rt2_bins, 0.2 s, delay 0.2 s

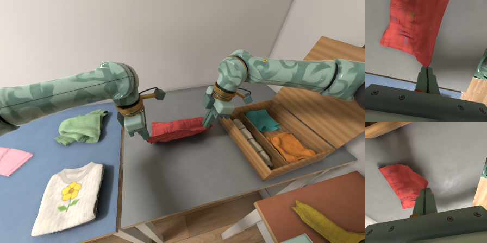R 501 -193 125, 2 28 -96, -100 2 -1, 2. L 499 24 126, 1 -12 -99, -100 -1 -1, 2. Base. Head -14 46. Camera 174 -20 503, 68 -17 -72, -25 -97 0

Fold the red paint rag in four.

0 120 127 127 127 129 128 245 120 127 127 129 129 128 245 128 128 128 128 128
